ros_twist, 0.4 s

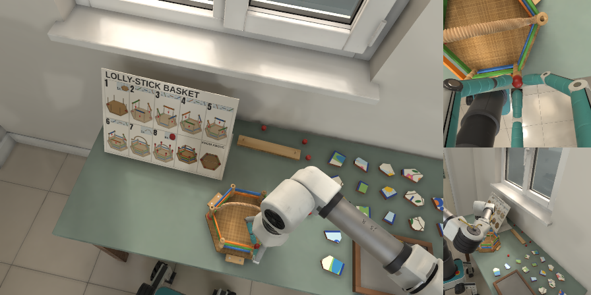R 319 -159 126, -6 0 -100, -50 -86 3, 17, tips 0 -14 199, 13 8 199, -13 8 199. Base. Camera 115 -76 972, 46 12 -88, 36 -93 6

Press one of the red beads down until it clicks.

twist: {linear: {x: 0.001, y: -0.001, z: 0.012}, angular: {x: 0.00, y: 0.00, z: 0.00}}
gripper: {position: 0.003}
thumb: {thumb_x: 0.000, thumb_y: 0.019, thumb_z: 0.000}
index: {index_x: -0.016, index_y: -0.008, index_z: 0.000}
middle: {middle_x: 0.016, middle_y: -0.009, middle_z: 0.000}
cmd_vel: {linear: {x: 0.000, y: 0.000}, angular: {z: 0.000}}
